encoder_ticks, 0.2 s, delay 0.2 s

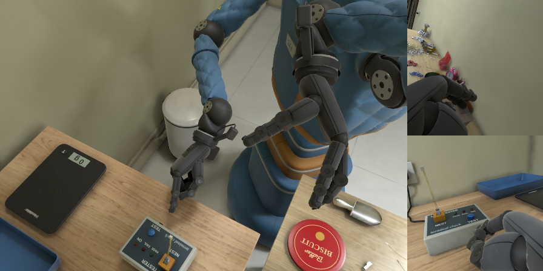R joints 68 -7 -83 78 -164 50 -73, 524 261 50, 1 69 -72, 100 6 7, 0, tips 35 77 95, 29 106 123, 6 40 65, -13 37 59. L joints 4 138 30 136 -96 104 20, 429 408 401, 81 36 -47, 46 -88 12, 96, tips 17 13 122, 29 -106 123, 6 -107 125, -18 -107 121. Torso joints 284. Camera 594 590 786, -16 -56 -81, -96 28 0
2824,1972,1105,2938,182,2623,1219,0,35,77,95,29,106,123,6,40,65,-13,37,59,2096,3621,2390,3597,960,3227,2270,96,17,13,122,29,-106,123,6,-107,125,-18,-107,121,284

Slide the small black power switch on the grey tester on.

2847,1903,1046,2794,186,2536,1264,0,36,77,95,29,110,121,6,40,65,-13,37,59,2095,3622,2391,3597,961,3227,2270,96,17,13,122,29,-106,123,6,-107,125,-18,-107,121,284
